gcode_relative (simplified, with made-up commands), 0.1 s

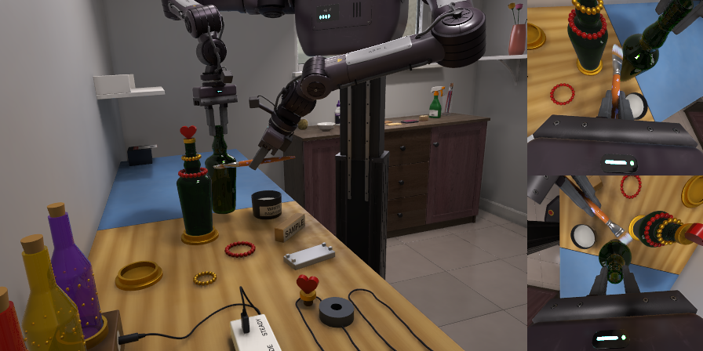R 330 -290 266, 0 0 -100, 89 -46 0, 26. L 349 -167 187, 2 -62 -79, -94 -28 20, 10. Base. Camera 1203 327 429, -84 -47 -27, -47 88 -6

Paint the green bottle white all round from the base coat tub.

T1 G91 G1 X0.0 Y0.0 Z0.0 A0.0 B0.0 C0.0 S0.0
T2 G91 G1 X-0.5 Y-0.5 Z-8.8 A0.0 B0.0 C0.0 S0.0
